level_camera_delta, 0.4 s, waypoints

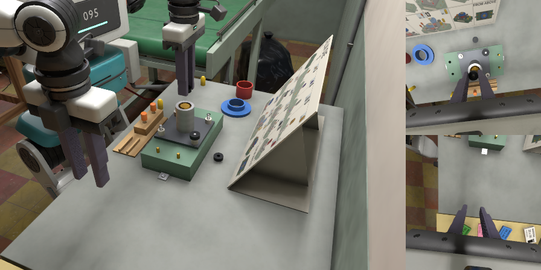R -184 390 394, 0 100 0, 92 0 -39, 35. L -34 392 706, 1 100 0, -38 0 -93, 26. Base. Camera 577, 1 61 79, 100 -2 0

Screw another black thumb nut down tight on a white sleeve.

R500500500500500500500 L470551555501500501474
